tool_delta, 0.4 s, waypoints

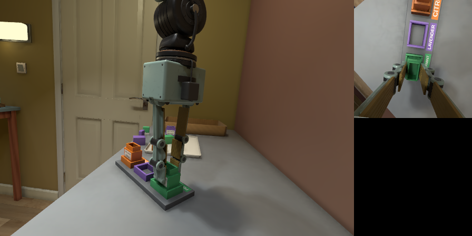R -8 183 378, 0 100 0, 75 0 67, 34. Base. Camera 252, 1 15 99, 100 -8 0

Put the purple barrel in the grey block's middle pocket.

R500500500500500500519 B500500500
